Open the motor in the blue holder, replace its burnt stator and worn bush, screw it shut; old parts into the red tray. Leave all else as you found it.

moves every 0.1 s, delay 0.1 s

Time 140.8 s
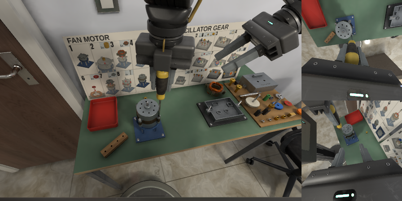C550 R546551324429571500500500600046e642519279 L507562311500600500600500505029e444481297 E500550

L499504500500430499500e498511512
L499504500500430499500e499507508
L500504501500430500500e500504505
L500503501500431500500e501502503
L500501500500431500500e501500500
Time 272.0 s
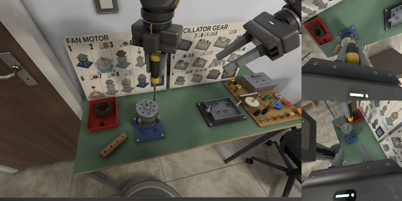C550 R547552325429571500500500600046e642524283 L503561328500600500599500483029e445484300 E500550

L499499500500431500500e501498498
L499499500500431500500e501499499
L500499499500431500500e500500500
L500500499500431500500e500500500
L500500500500431500500e500501501
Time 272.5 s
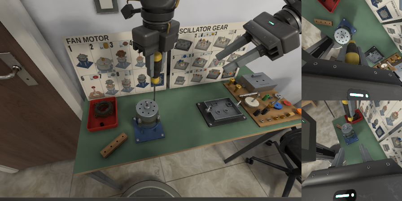C550 R547552325429571500500500600046e642525283 L503561327500600500558500581029e445484300 E500550

L499500500500431500500e500500499
L499500500500432500500e500501501
L499504500500431500500e499502502
L500507500500435500500e498507508
L500507499500456500500e498507508
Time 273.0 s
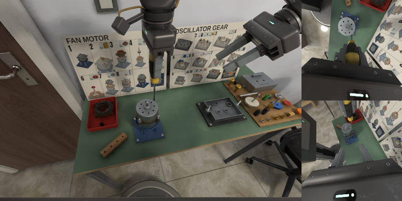C550 R547552325429571500500500600046e642524283 L503562328500600500452500588029e445485301 E500550

L500505500500480500500e499505506
Le499503503
hold
hold
L500504500499526500500
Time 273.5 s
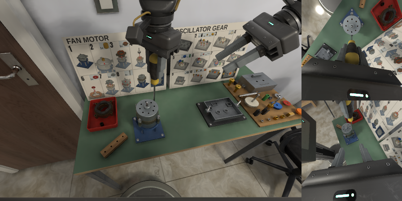C550 R547552325429571500500500600046e642525283 L503563328500600500429500571029e445486302 E500550

L500505500499551500500
L500505500499567500500e502491490
L500505500500569500500e503490488
L500505500500570500500e504489487
L500505501500571500500e505490488
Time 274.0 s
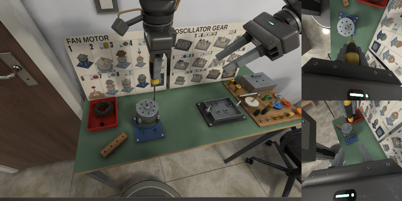C550 R547552325429571500500500600046e642525283 L503563328500600500504500600029e446482297 E500550

L500505501500571500500e506491488
L500505501500571500500e506491488
L500505501501571500500e507491487
L500505501501571500500
L500505501501571500500
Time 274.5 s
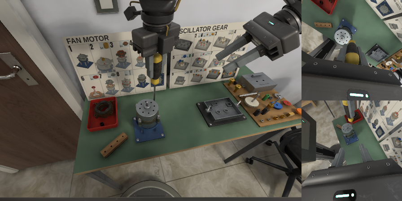C550 R547552325429571500500500600046e642525283 L503563328500600499592500539029e448477291 E500550

L501505501501570500500
L501505501501570500500
L501505501501570499500e503497495
L500505501500571499500e499500499
L500505501500571499500e497502504
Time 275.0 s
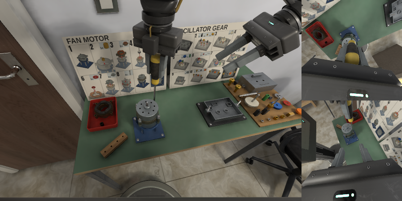C550 R547552325429571500500500600046e642525283 L503563327499600500575501434029e451474286 E500550

L500505501500571499500e497502504
L500505501500571499500e497501503
L500505500500571499500e498502503
L500505500500568499500e498502503
L500500501500483500500e500500500
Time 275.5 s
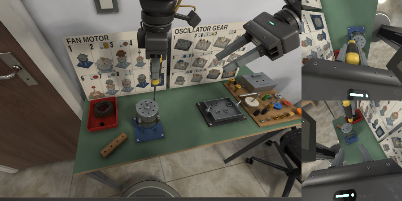C550 R547552325429571500500500600046e642525283 L503563327500600500474500403029e450474286 E500550

hold
hold
hold
hold
L500487500500490500500
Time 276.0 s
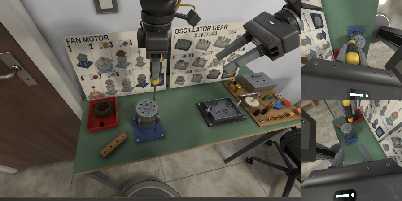C550 R547552325429571500500500600046e642524283 L503563327500600500499500400029e450474286 E500550

L500474500500479500500
L499460499501461500500
L498459495501448500500
L496471492500439500500
L494482491500436500500
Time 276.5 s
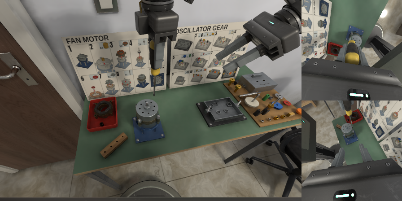C550 R547552325429571500500500600046e642525283 L503550327500600501550501413029e448472283 E500550

L491493488499436500500
L489497484500436500500e482502507
L488499481499436500500e480503509
L488500482500436501500e481504509
L488500483499436500500e481506511
